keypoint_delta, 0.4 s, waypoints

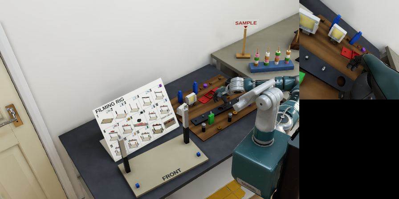R 275 1264 1427, -1 100 2, -49 -2 87, 64, tips 15 7 124, 24 86 125, 6 86 125, -10 40 66, -21 39 60. Base. Camera 2085, -7 64 77, 99 11 0

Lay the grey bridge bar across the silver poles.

R499529500493499511506499488t500509500i500491500m500492500r500500500l500500499
